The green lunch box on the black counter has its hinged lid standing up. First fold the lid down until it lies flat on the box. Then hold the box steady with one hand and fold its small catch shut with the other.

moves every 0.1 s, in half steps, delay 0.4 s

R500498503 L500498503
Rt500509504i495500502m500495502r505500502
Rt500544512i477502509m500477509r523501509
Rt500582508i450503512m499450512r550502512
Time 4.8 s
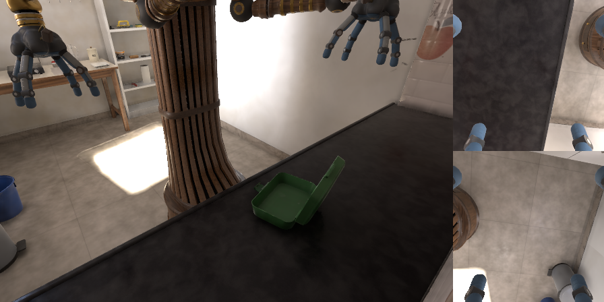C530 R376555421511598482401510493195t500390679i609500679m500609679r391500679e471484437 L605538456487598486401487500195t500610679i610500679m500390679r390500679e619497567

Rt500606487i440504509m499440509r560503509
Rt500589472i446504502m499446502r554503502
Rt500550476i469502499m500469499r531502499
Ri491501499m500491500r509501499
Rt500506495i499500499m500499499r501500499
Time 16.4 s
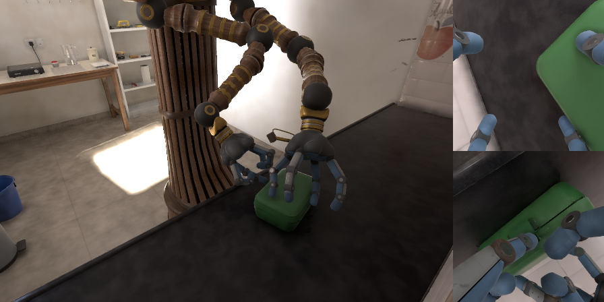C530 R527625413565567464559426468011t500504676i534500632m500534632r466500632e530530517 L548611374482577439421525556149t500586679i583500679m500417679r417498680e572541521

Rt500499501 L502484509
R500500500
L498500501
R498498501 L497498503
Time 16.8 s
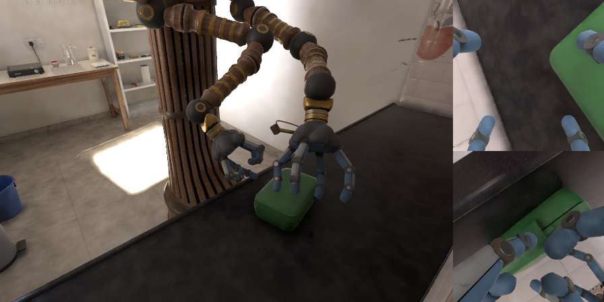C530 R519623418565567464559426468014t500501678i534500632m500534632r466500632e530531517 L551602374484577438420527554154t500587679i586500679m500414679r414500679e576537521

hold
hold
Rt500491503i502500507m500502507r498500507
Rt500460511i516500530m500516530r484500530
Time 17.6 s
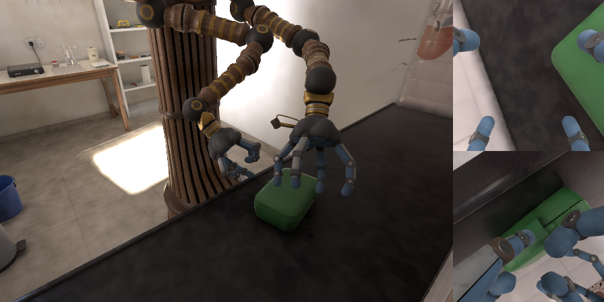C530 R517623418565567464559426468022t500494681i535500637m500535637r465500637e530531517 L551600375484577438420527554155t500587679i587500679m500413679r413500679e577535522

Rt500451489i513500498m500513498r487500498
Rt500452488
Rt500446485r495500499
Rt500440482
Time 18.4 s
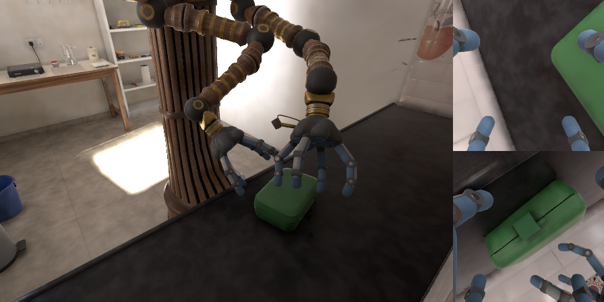C530 R520620416567564463557423471162t500428685i610500679m500609679r390500679e530530517 L552601375484577438420527554155t500587679i587500679m500413679r413500679e577536522

hold
Rt500439480
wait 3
Rt500438479
L496498501
hold
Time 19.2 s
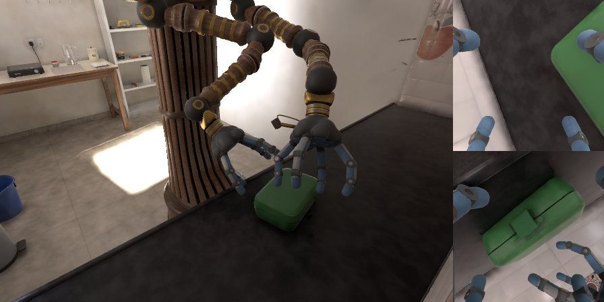C530 R521619416568563462556422471166t500423683i610500679m500610679r390500679e530530517 L551601375484576438420527554155t500587679i587500679m500413679r413500679e577536522

hold
R470526514t500438479
Rt500437479
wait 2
Rt500438478 L496498501
hold
Rt500438478
Rt500437477
hold
Rt500437477
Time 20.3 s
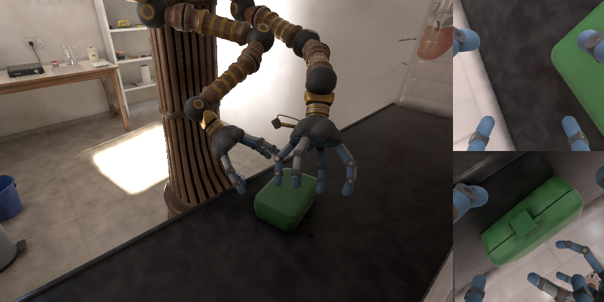C530 R521619416568563462556422471168t500422684i610500679m500610679r390500679e530530517 L551601375484576438420527554155t500587679i587500679m500413679r413500679e577536522

Rt500436477
hold
R467518517t500436476 L497490505
R464504520t500435476 L500476513
R454484523t500435473e503486500 L505460525
R442464528t500436472e506472498 L507444536
R419446528514502520500t500442472e505466491 L508436550t500506500i505500500m500495500r494500500
R410440526518500524500e503470485 L505432561500498500500i502500500m500498500r498500500
R433448501513498515500t500505503e497486471 L514446567500494500500i504500500m500496500r495500500
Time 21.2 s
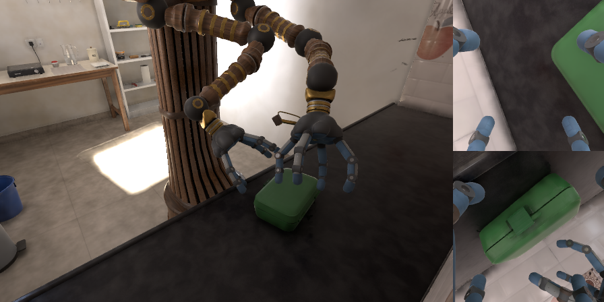C530 R522617416570561462554421473176t500414685i610500679m500610679r390500679e530530518 L552598376484577438420527553155t500587679i587500679m500413679r413500679e579535523

R441456489510496515500t500529518e492494462 L528458568501490502500t500504500i503500500m500497500
R444462487509494514500t500530517e491494455 L531466565501490502500i505500500m500495500r495500500
R443466488507494512500t500519508 L525468560501490502500t500505500i505500500m500495500r496500500
R447470492505496509500t500508503 L511474551501492502500t500502500i504500500m500496500r496500500
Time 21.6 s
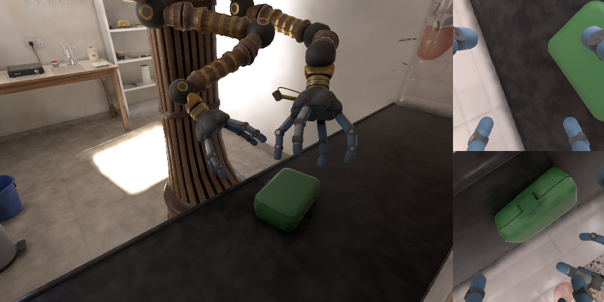C530 R504604420565567464559426468195t500359661i610500679m500610679r390500679e530524513 L554583390486576437419528552163t500593679i590500679m500410679r410500679e594530534

R456478498502498506500 L502478537t500507500i508500500m500492500r492500500e518490521
R469488500503500503500 L496488524502498499500t500510500i513500499m500487499r487500500
R484496500501500502500 Lt500506501r489500500
Lt500505500i506500500m500494500
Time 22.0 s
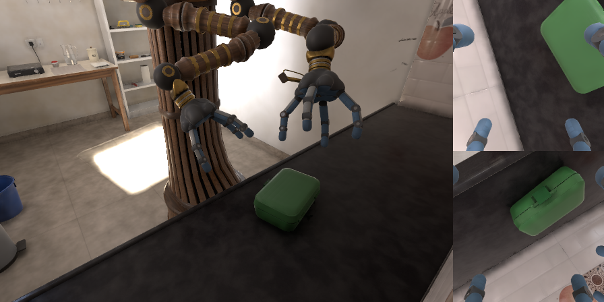C530 R495598417560574470566432467195t500389678i610500679m500610679r390500679e529524506 L560576401490576436415527545173t500597679i595500679m500405679r405500679e603528543

L500500500t500503499
Lt500503499
hold
hold
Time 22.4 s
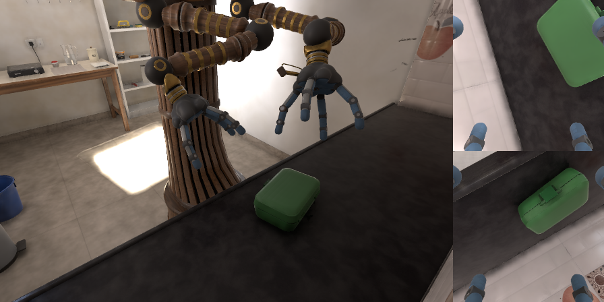C530 R489595417559576471568434467195t500390679i610500679m500610679r390500679e527525502 L560574406491576436415527544195t500606680i608500678m500392678r391500679e606527547

hold
hold
R500500503
hold
hold
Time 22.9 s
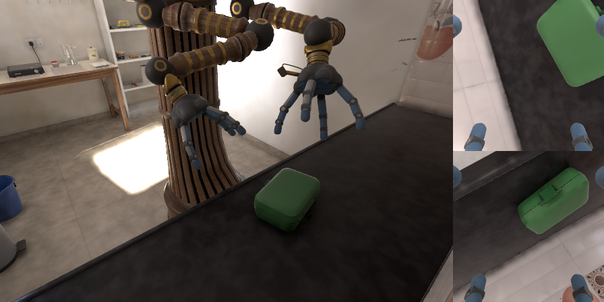C530 R489595417559575471568434467195t500390679i610500679m500610679r390500679e527525502 L560574405491576436415527544195t500610679i609500679m500391679r391500679e606527547

hold
hold
hold
hold
hold
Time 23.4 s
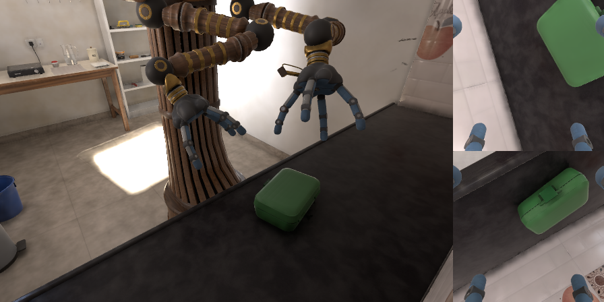C530 R490595417559575471568434467195t500390679i610500679m500610679r390500679e527525502 L560574405491576436415527544195t500610679i609500679m500391679r391500679e606527547

hold
hold
hold
hold
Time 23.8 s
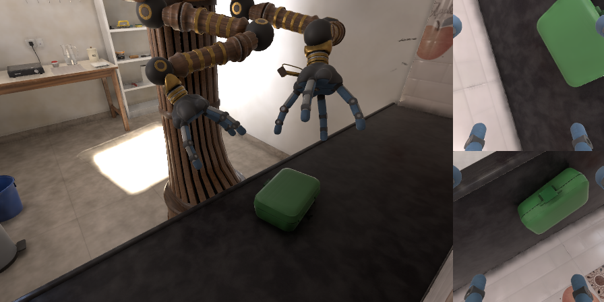C530 R490595417559575471568434467195t500390679i610500679m500610679r390500679e527525502 L560574405491576436415527544195t500610679i609500679m500391679r391500679e606527547

hold
hold
hold
hold
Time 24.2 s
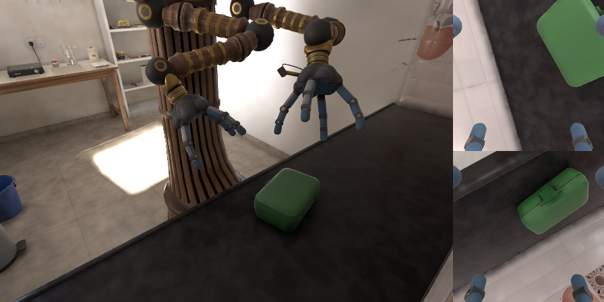C530 R490595417559575471568434467195t500390679i610500679m500610679r390500679e527525502 L560574405491576436415527544195t500610679i609500679m500391679r391500679e606527547

done
